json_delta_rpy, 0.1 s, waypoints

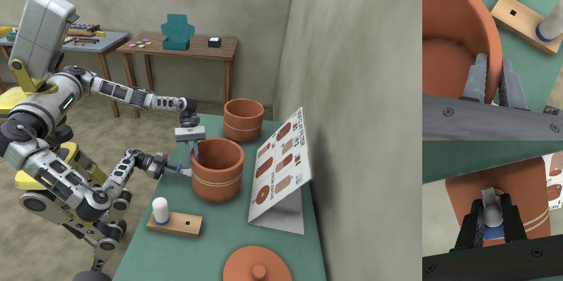R 508 -88 865, 96 -22 -20, 22 97 0, 20. L 564 -138 976, 10 -70 -71, -99 -13 -1, 15. Base. Camera 600 -828 1585, 3 80 -60, 100 -4 1

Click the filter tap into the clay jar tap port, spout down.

{"right": {"position": {"x": 17.1, "y": -4.6, "z": 1.1}, "rotation": {"roll": 0.3, "pitch": 0.3, "yaw": 0.7}, "grip": 0.00}, "left": {"position": {"x": -3.2, "y": 0.6, "z": -19.5}, "rotation": {"roll": 0.4, "pitch": 0.3, "yaw": 0.9}, "grip": 0.00}}
